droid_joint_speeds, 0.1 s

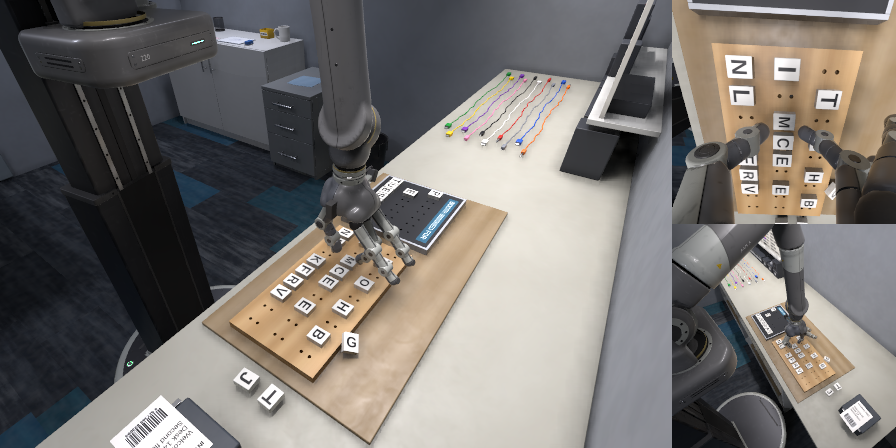R joints -8 62 -2 111 12 9 1, 507 51 849, 0 0 -100, 99 -16 0, 37, tips 0 -31 175, 30 124 157, 0 29 178, -30 123 159. Torso joints 978. Camera 755 -492 1373, -36 71 -60, 90 44 -2

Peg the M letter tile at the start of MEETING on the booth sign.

[-0.01, 0.05, 0.00, -0.03, 0.01, -0.02, 0.02, 0.76, 0.000, 0.000, 0.000, 0.000, 0.000, 0.000, 0.000, 0.000, 0.000, 0.000, 0.000, 0.000, 0.000]
